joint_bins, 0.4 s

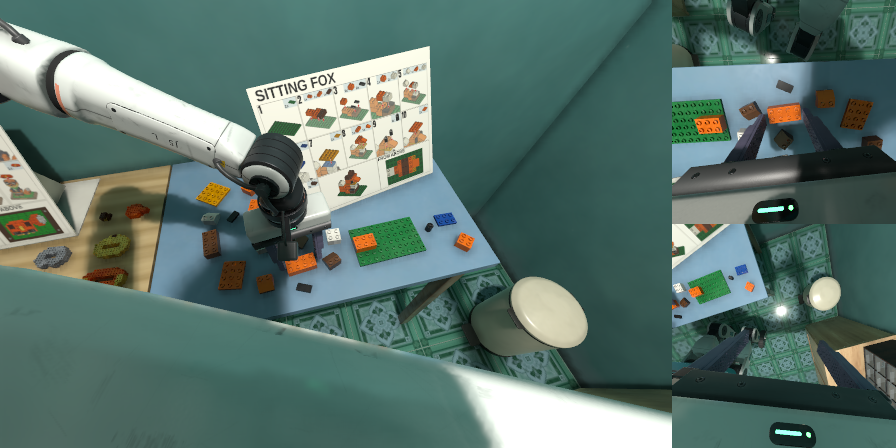R joints -9 125 28 99 -53 98 -156, 373 -384 358, 0 0 -100, 0 -100 0, 128. L joints 101 36 -118 125 -96 67 -60, 339 134 42, 0 0 -100, -52 85 0, 68. Torso joints 317. Head 12 57. Camera 138 15 512, 53 11 -84, 21 -98 0

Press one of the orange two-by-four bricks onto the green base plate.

128 128 128 128 128 128 128 255 120 126 124 125 118 124 128 55 128 128 128
